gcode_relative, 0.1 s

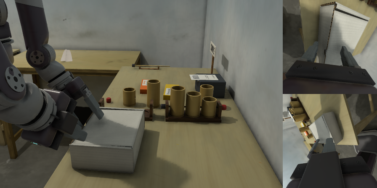R 481 -177 950, 23 67 -71, -22 -67 -71, 0. L 433 28 877, 53 0 -85, 85 -1 53, 70. Base. Camera 673 -642 1232, -11 92 -37, 99 12 0

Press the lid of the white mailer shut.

T1 G91 G1 X-0.6 Y0.2 Z0.3
T2 G91 G1 X-2.6 Y-0.2 Z17.9 A0.1 B-2.2 C0.0 S69.8
